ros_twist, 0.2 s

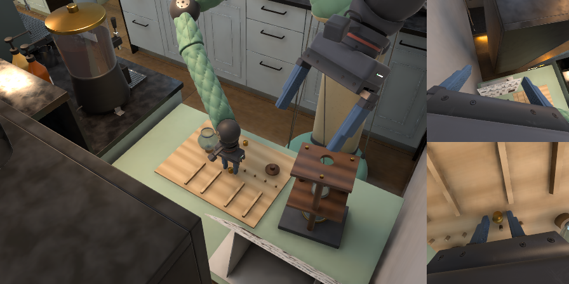R 778 -126 28, -1 0 -100, 0 -100 0, 39. L 1132 296 772, 56 -20 -81, -40 -91 -6, 110. Camera 1534 449 1164, -53 -46 -72, -60 80 -7

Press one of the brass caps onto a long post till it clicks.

right_twist: {linear: {x: 0.000, y: 0.003, z: -0.012}, angular: {x: 0.00, y: 0.00, z: 0.00}}
right_gripper: {position: 0.039}
left_twist: {linear: {x: 0.000, y: 0.000, z: 0.000}, angular: {x: 0.00, y: 0.00, z: 0.00}}
left_gripper: {position: 0.110}
